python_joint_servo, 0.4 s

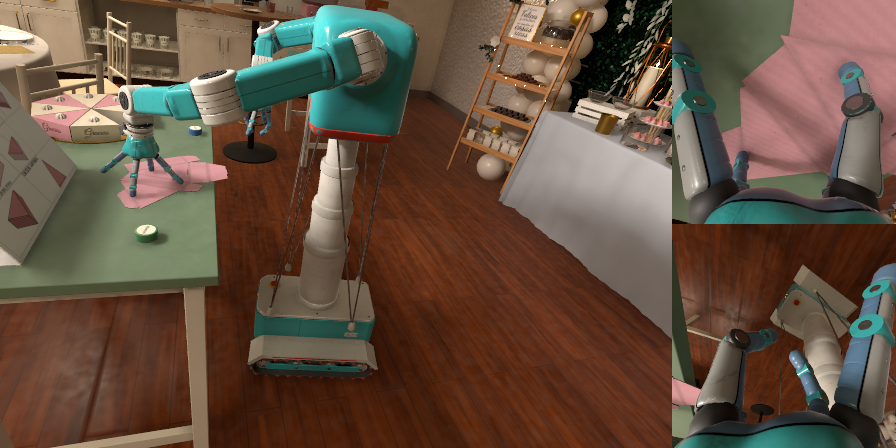R joints 58 53 -82 133 -120 77 106, 287 -171 840, 3 9 -100, -97 23 -1, 22, tips 0 -18 123, 95 0 110, 0 18 123, -95 0 110. L joints 65 38 -74 70 -105 73 -45, 547 223 811, 6 0 -100, 1 -100 0, 126, tips 0 73 123, 96 0 109, 0 -74 122, -96 0 109. Torso joints 471. Base. Camera 178 1215 1346, -14 -84 -52, -99 7 15
right.servo_j([1.008, 0.930, -1.425, 2.318, -2.102, 1.335, 1.857])
right.gripper.move(0.022)
right.move_thumb(0.000, -0.018, 0.123)
right.move_index(0.095, 0.000, 0.110)
right.move_middle(0.000, 0.018, 0.123)
right.move_ring(-0.095, 0.000, 0.110)
left.servo_j([1.135, 0.665, -1.290, 1.216, -1.830, 1.269, -0.778])
left.gripper.move(0.126)
left.move_thumb(0.000, 0.073, 0.123)
left.move_index(0.096, 0.000, 0.109)
left.move_middle(0.000, -0.074, 0.122)
left.move_ring(-0.096, 0.000, 0.109)
torso.move(0.471)
base.move(0.000, 0.000, 0.000)

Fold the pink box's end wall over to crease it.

right.servo_j([1.008, 0.931, -1.424, 2.317, -2.100, 1.335, 1.856])
right.move_index(0.097, 0.000, 0.108)
right.move_ring(-0.097, 0.000, 0.108)
left.servo_j([1.128, 0.648, -1.317, 1.352, -1.863, 1.305, -0.631])
left.gripper.move(0.121)
left.move_index(0.096, 0.000, 0.108)
left.move_middle(0.000, -0.072, 0.123)
left.move_ring(-0.096, 0.000, 0.108)
